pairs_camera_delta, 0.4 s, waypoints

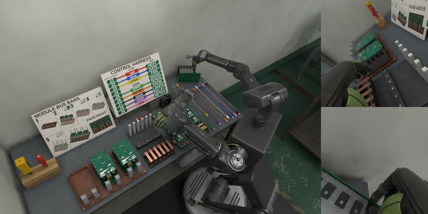R 268 -325 1889, -6 63 78, -5 -78 63, 0, tips 17 36 123, 18 50 125, 6 44 67, -10 41 60, -21 40 54. L 24 77 1436, -20 67 72, 80 -31 51, 96, tips 16 21 118, 21 -115 119, 4 -116 120, -13 -116 116, -28 -112 96. Base. Camera 1339, 5 -63 -78

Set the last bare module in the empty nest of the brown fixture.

R: position x=-1 y=-1 z=-5 rotation rx=+3.1 ry=-0.7 rz=-1.0 thumb thumb_x=-1 thumb_y=+13 thumb_z=-4 index index_x=+2 index_y=-15 index_z=-6 middle middle_x=+0 middle_y=+1 middle_z=-3 ring ring_x=+0 ring_y=+1 ring_z=-3 little little_x=+0 little_y=+1 little_z=-3 | L: position x=+0 y=+0 z=+0 rotation rx=-0.3 ry=+0.2 rz=+0.1 thumb thumb_x=+0 thumb_y=+0 thumb_z=+0 index index_x=+0 index_y=+0 index_z=-1 middle middle_x=+0 middle_y=+0 middle_z=+0 ring ring_x=+0 ring_y=+0 ring_z=+0 little little_x=+0 little_y=+0 little_z=+0 | base forward=+0 left=+0 turn_left=-0.1
